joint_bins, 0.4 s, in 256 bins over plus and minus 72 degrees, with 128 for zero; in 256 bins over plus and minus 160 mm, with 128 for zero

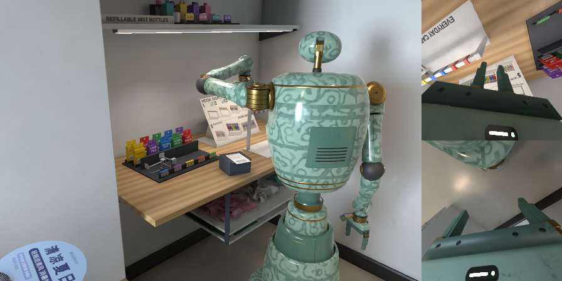R joints -18 -1 17 61 22 -43 66, 87 -311 467, 0 0 -100, 98 18 0, 110. L joints 98 45 -76 103 138 -129 104, 484 220 1097, 5 0 -100, 1 100 0, 24. Torso joints 339. Base. Camera -1273 557 1500, 94 -8 -33, -9 -100 1

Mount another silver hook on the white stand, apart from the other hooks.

128 128 128 128 128 128 128 255 106 163 143 151 121 134 92 56 128 128 128 128
